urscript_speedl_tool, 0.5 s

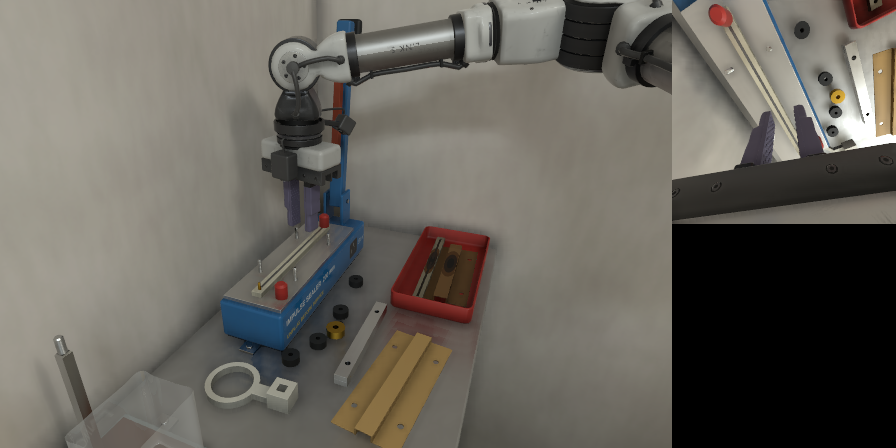R -51 284 613, 0 100 1, 81 1 -59, 24. Base. Camera 428, 0 43 90, 100 0 0

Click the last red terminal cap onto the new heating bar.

speedl(in_tool([-0.163, 0.060, 0.037, 0.01, 0.00, -0.38]), a=5)
rq_move(200)
set_base([0.000, 0.000, 0.000])
